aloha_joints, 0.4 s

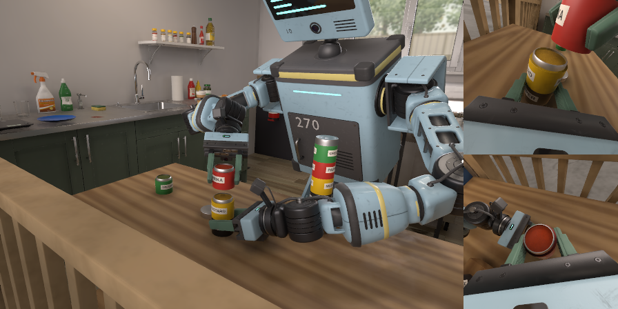R joints 91 26 -70 108 -136 62 35, 562 25 981, 56 53 -63, 70 -71 1, 53. L joints 85 37 -83 83 -33 28 -86, 575 37 883, 23 -93 -29, -97 -24 1, 53. Torso joints 427. Base. Camera 1002 526 1236, -65 -70 -28, -74 68 2
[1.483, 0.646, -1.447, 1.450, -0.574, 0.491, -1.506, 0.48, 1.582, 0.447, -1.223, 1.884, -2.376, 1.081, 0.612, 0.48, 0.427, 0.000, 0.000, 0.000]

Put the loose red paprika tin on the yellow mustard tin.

[1.490, 0.645, -1.461, 1.446, -0.581, 0.489, -1.497, 0.37, 1.567, 0.379, -1.240, 1.773, -2.406, 1.033, 0.586, 0.37, 0.427, 0.000, 0.000, 0.000]
